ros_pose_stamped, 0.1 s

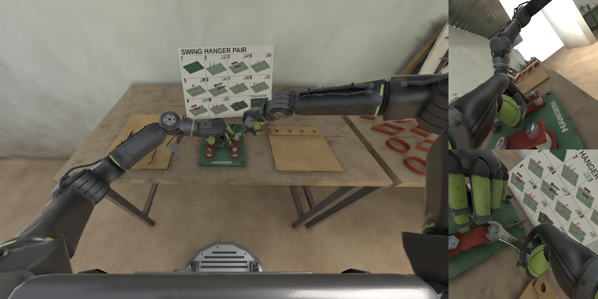R 563 -110 30, 8 -7 -99, 85 52 3, 3, tips 17 35 106, 18 61 107, 6 45 63, -10 43 56, -22 42 51. L 474 -22 44, 0 -62 -78, 1 78 -62, 0, tips 21 -44 80, 17 -47 124, 6 -44 74, -10 -40 66, -23 -39 60. Base. Head 0 50. Camera 99 0 463, 64 0 -77, 0 -100 0
right_pose: {position: {x: 0.5626, y: -0.1105, z: 0.0295}, orientation: {x: 0.490, y: 0.870, z: -0.012, w: 0.050}}
right_gripper: {position: 0.0029}
right_thumb: {thumb_x: 0.0175, thumb_y: 0.0353, thumb_z: 0.1056}
right_index: {index_x: 0.0181, index_y: 0.0612, index_z: 0.1069}
right_middle: {middle_x: 0.0062, middle_y: 0.0451, middle_z: 0.0625}
right_ring: {ring_x: -0.0098, ring_y: 0.0433, ring_z: 0.0558}
right_little: {little_x: -0.0218, little_y: 0.0415, little_z: 0.0509}
left_pose: {position: {x: 0.4743, y: -0.0225, z: 0.0442}, orientation: {x: 0.006, y: 0.944, z: -0.330, w: 0.002}}
left_gripper: {position: 0.0000}
left_thumb: {thumb_x: 0.0215, thumb_y: -0.0440, thumb_z: 0.0804}
left_index: {index_x: 0.0171, index_y: -0.0474, index_z: 0.1244}
left_middle: {middle_x: 0.0060, middle_y: -0.0435, middle_z: 0.0744}
left_ring: {ring_x: -0.0100, ring_y: -0.0403, ring_z: 0.0661}
left_little: {little_x: -0.0226, little_y: -0.0387, little_z: 0.0596}
base: {forward: 0.0000, left: 0.0000, turn_left: 0.000}
head: {pan: -0.001, tilt: 0.871}

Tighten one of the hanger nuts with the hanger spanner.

right_pose: {position: {x: 0.5568, y: -0.1143, z: 0.0285}, orientation: {x: 0.522, y: 0.852, z: -0.014, w: 0.049}}
right_gripper: {position: 0.0000}
right_thumb: {thumb_x: 0.0216, thumb_y: 0.0553, thumb_z: 0.0930}
right_index: {index_x: 0.0232, index_y: 0.0391, index_z: 0.0929}
right_middle: {middle_x: 0.0062, middle_y: 0.0444, middle_z: 0.0631}
right_ring: {ring_x: -0.0099, ring_y: 0.0434, ring_z: 0.0555}
right_little: {little_x: -0.0213, little_y: 0.0411, little_z: 0.0516}
left_pose: {position: {x: 0.4739, y: -0.0217, z: 0.0308}, orientation: {x: 0.005, y: 0.947, z: -0.321, w: 0.001}}
left_thumb: {thumb_x: 0.0215, thumb_y: -0.0443, thumb_z: 0.0805}
left_index: {index_x: 0.0187, index_y: -0.0371, index_z: 0.1205}
left_middle: {middle_x: 0.0060, middle_y: -0.0428, middle_z: 0.0744}
left_ring: {ring_x: -0.0100, ring_y: -0.0403, ring_z: 0.0660}
left_little: {little_x: -0.0226, little_y: -0.0387, little_z: 0.0595}
base: {forward: 0.0002, left: 0.0000, turn_left: 0.000}
